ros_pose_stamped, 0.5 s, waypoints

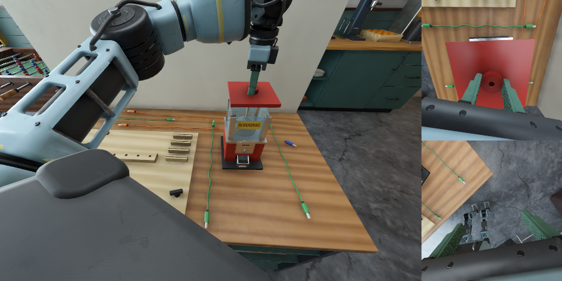R 379 -281 405, -1 1 -100, 0 -100 -1, 110. L 607 174 299, 0 0 -100, 96 28 0, 38. Base. Head 32 45. Camera 154 43 521, 60 37 -71, 53 -85 0
right_pose: {position: {x: 0.3786, y: -0.2809, z: 0.4053}, orientation: {x: -1.000, y: -0.002, z: 0.004, w: 0.003}}
right_gripper: {position: 0.1100}
left_pose: {position: {x: 0.6067, y: 0.1742, z: 0.2988}, orientation: {x: 0.602, y: 0.799, z: 0.001, w: 0.001}}
left_gripper: {position: 0.0383}
base: {forward: 0.0000, left: 0.0000, turn_left: 0.000}
head: {pan: 0.560, tilt: 0.789}

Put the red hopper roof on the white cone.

right_pose: {position: {x: 0.3784, y: -0.2806, z: 0.4054}, orientation: {x: -1.000, y: -0.002, z: 0.004, w: 0.003}}
left_pose: {position: {x: 0.6068, y: 0.1768, z: 0.2893}, orientation: {x: 0.602, y: 0.799, z: 0.001, w: 0.001}}
left_gripper: {position: 0.0283}
base: {forward: 0.0001, left: 0.0000, turn_left: 0.000}
